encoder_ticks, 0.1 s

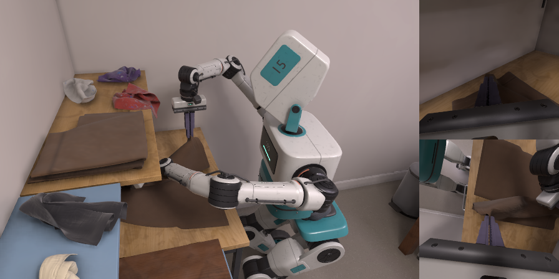R joints 135 29 -110 87 -51 96 -49, 443 -145 964, 0 1 -100, 98 21 0, 4. L joints 103 10 -118 72 -147 35 92, 755 -21 843, 88 -28 -39, -31 -95 0, 2. Torso joints 157. Base. Camera 452 816 1575, -8 -83 -55, -100 8 3
3586,2377,796,3034,1464,3145,1491,4,3217,2158,702,2871,375,2450,3100,2,157,0,0,2048

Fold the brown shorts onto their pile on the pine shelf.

3599,2410,788,3059,1462,3150,1511,0,3210,2120,702,2834,378,2424,3098,1,157,0,0,2069
